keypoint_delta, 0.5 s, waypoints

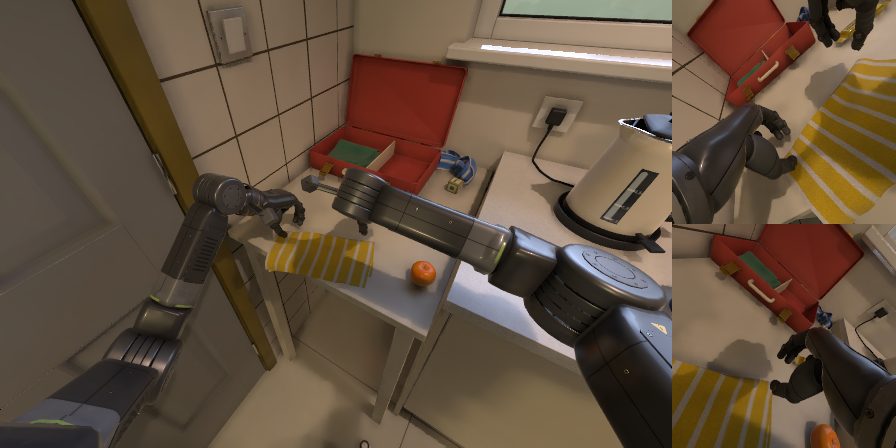R 68 433 470, 3 99 16, 42 -16 90, 35, tips 15 21 124, 24 72 125, 6 72 125, -10 40 67, -21 39 60. L -123 474 502, 11 99 11, -60 16 -79, 34, tips 15 -22 124, 24 -72 125, 6 -72 125, -9 -40 66, -22 -39 60. Base. Head 13 38. Camera 1337, -1 68 73, 100 2 0

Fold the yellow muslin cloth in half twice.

R501500502496500492500500500t500500500i500501500m500499500r500500499l500500499 L500507501497501497503499503t500501501i500500500m500500500r500500500l500500500 B500500500 E500501
